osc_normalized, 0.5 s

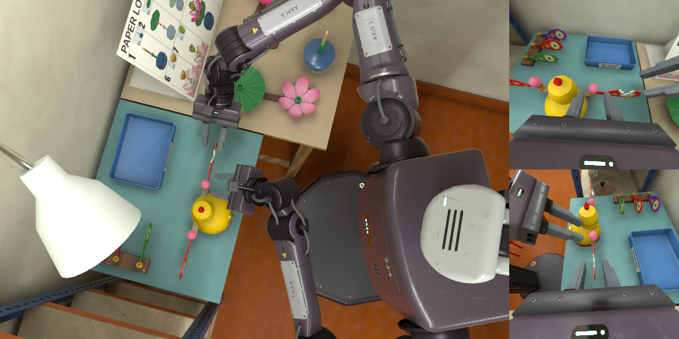R 430 -311 129, 27 64 -72, 92 -39 0, 30. L 437 -204 117, 68 -29 -67, -39 -92 0, 36. Base. Camera 365 -63 1320, -2 -14 -99, -99 17 0

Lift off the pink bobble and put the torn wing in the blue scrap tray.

[0.049, 0.156, -0.226, 0.002, 0.003, -0.050, 0.45, 0.132, -0.041, -0.129, -0.001, -0.001, -0.046, 0.34, 0.000, 0.000, 0.000]
